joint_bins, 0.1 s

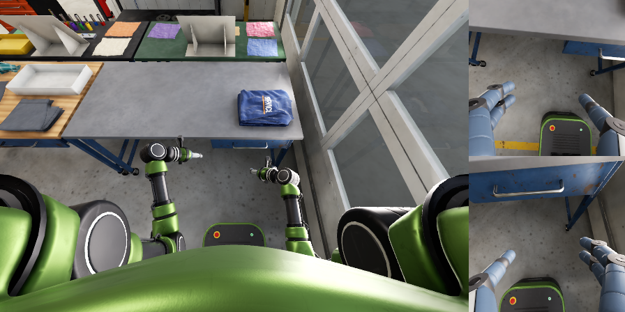R joints 1 -19 108 45 -66 66, 456 -154 806, 53 0 -85, 1 -100 1, 100, tips 0 -59 146, 12 58 147, -12 58 146. L joints 14 -7 118 45 -96 77, 487 231 912, 43 0 -90, -1 -100 -1, 100, tips 0 59 146, 12 -58 146, -12 -57 147. Torso joints 662. Base. Head 0 62. Camera 96 0 1649, 47 0 -88, 0 -100 0

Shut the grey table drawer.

done
